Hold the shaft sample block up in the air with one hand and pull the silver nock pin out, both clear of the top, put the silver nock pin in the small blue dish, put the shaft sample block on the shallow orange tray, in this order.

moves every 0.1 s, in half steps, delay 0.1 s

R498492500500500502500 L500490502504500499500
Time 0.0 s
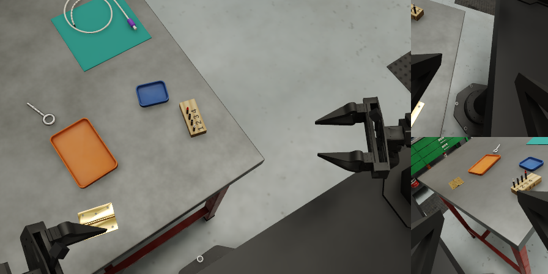C569 R562660313405531504510518598066 L474652262579551534544491411066

L503498507502496498500
L510510519502490498500
L521524537503480495500
L535536554503470493500
L545544573503462493500
L552552588503454495500
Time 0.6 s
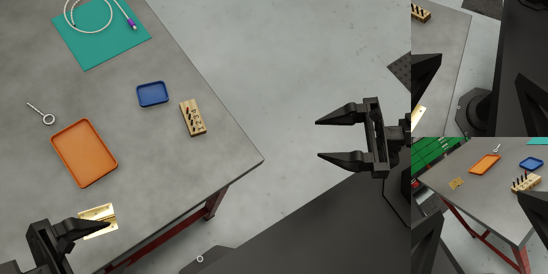C569 R562660313405531504510517598066 L476655266577550541551491415066

L556554599502450498500
L559552607502448502500
L562550608499448506500
L564544608500448508500
L563540604498448511500
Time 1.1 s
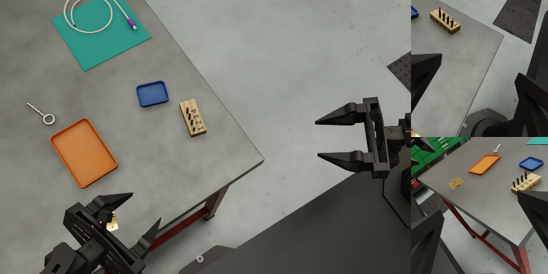C569 R562660313405531504510517598066 L485666284560549563576492435066

L561542596496448511500
L556542591496448513500
L554538589496448513500
L552532590498448513500
L548542582494450511500
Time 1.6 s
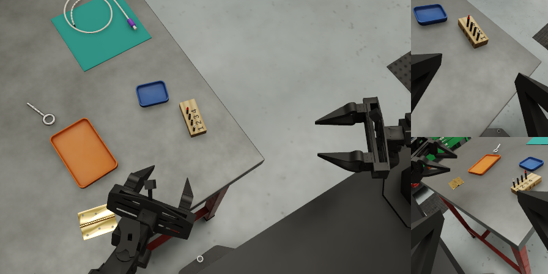C569 R562660313405531504510517598066 L495675303530555578594497465066

L548538580496448509500
L546536579495448507500
L545534575494448503500
L547534574496448501500
L546530571495448497500
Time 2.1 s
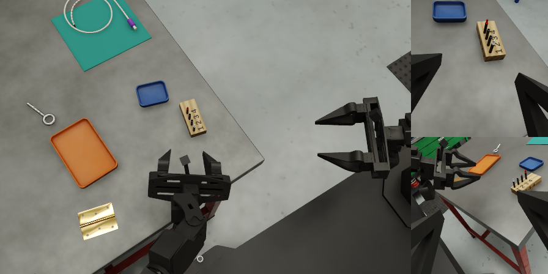C569 R562660313405531504510517598066 L503685318498560580600504499066

L545526565497450493500
L539518554498458490500
L531510543500468490500
L522502530500478492500
hold
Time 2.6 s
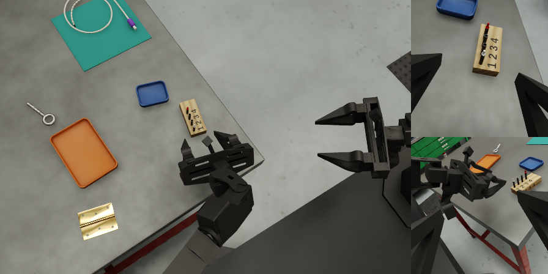C569 R562660313405531504510517598066 L510692329476564573595502530066

hold
hold
L507480505
L505486513501502496500
L505498526498504492500
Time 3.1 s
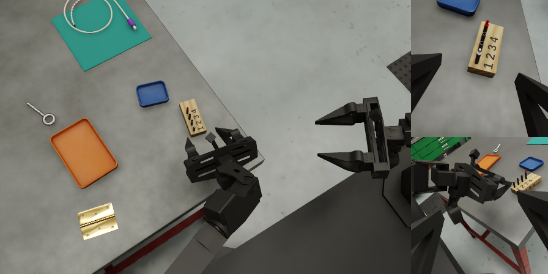C569 R562660313405531504510517598066 L511694331473565571594500535066

L500516545493508487500
L493532560488508482496
L487540561490508481500
L486542554495504485492
L485538540
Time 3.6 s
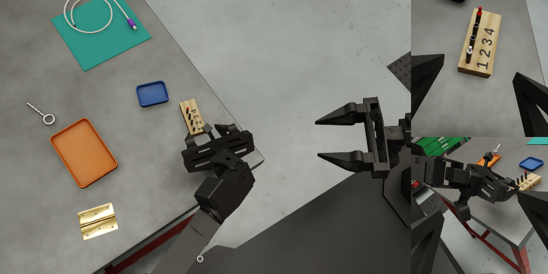C569 R562660313405531504510517598066 L511701337480571567595497531062

L487532527505500493500
L489516518
hold
hold
hold
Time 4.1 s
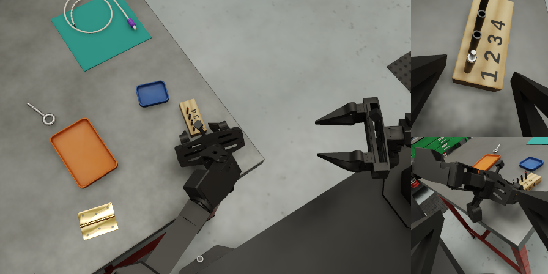C569 R562660313405531504510517598066 L509709342484573567595493530058

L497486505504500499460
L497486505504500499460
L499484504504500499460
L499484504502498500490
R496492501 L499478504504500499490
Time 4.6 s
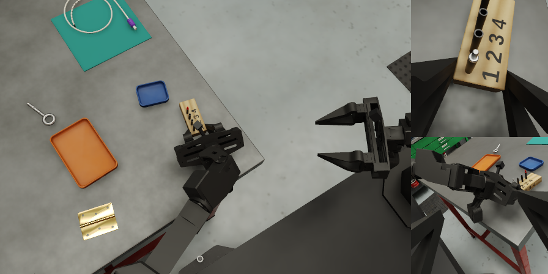C569 R562660313405531504510517598066 L508710342484572568595493530039

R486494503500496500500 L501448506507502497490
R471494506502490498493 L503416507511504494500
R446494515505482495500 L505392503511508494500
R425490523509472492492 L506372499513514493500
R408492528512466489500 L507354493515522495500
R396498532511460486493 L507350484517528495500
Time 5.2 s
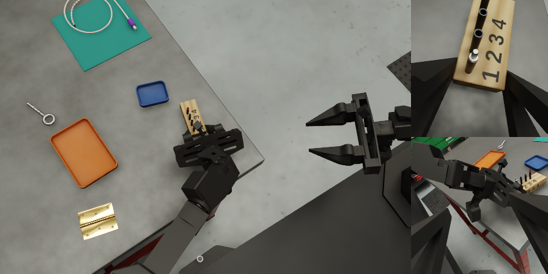C569 R557660314406534498503516599052 L508707341486573567596493527039

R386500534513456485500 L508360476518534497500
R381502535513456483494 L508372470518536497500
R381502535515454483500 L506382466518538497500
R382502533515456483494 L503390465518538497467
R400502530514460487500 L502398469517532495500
